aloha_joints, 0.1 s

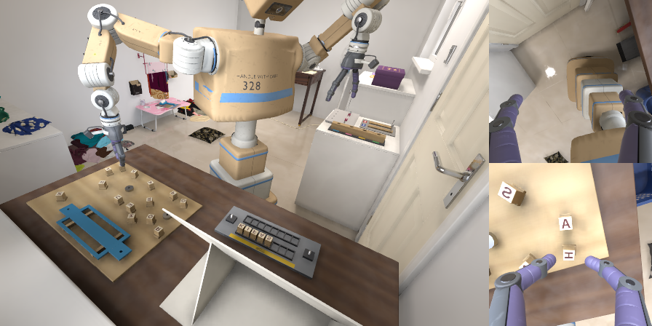R joints 73 144 -116 126 -51 -8 -120, -44 -538 798, 0 0 -100, -99 -10 0, 38, tips 0 -28 146, 0 27 146. L joints 149 26 -112 117 -71 47 -92, 308 200 1090, 0 0 -100, 0 -100 0, 126, tips 0 75 146, 0 -74 147. Torso joints 460. Base. Camera 802 -574 1292, -68 50 -54, 54 84 10
[2.597, 0.459, -1.960, 2.043, -1.243, 0.820, -1.597, 1.00, 0.000, 0.075, 0.146, 0.000, -0.074, 0.147, 1.276, 2.505, -2.026, 2.198, -0.884, -0.137, -2.090, 0.30, 0.000, -0.028, 0.146, 0.000, 0.027, 0.146, 0.460, 0.000, 0.000, 0.000]

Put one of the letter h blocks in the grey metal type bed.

[2.600, 0.458, -1.960, 2.041, -1.244, 0.823, -1.599, 1.00, 0.000, 0.075, 0.146, 0.000, -0.074, 0.147, 1.277, 2.484, -2.056, 2.182, -0.854, -0.146, -2.095, 0.23, 0.000, -0.023, 0.146, 0.000, 0.023, 0.147, 0.460, 0.000, 0.000, 0.000]
